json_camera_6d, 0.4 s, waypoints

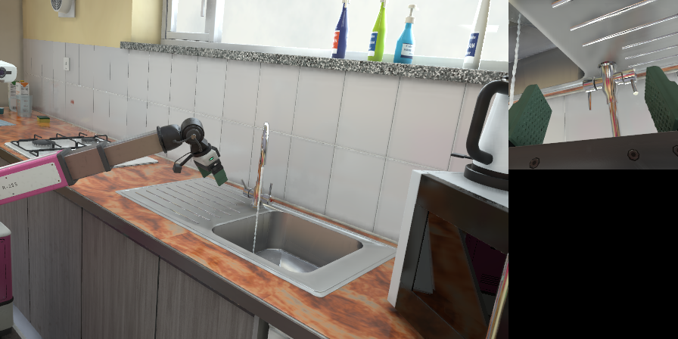R -138 22 1488, 33 80 50, -58 -25 78, 94. Camera 1430, 10 -97 -24
{"arm": {"position": [-0.138, 0.022, 1.488], "rotation": [-0.746, 0.548, -0.378, -0.577, -0.249, 0.778], "gripper": 0.094}}

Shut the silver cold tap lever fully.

{"arm": {"position": [-0.128, 0.035, 1.516], "rotation": [-0.728, 0.590, -0.348, -0.577, -0.254, 0.777], "gripper": 0.054}}
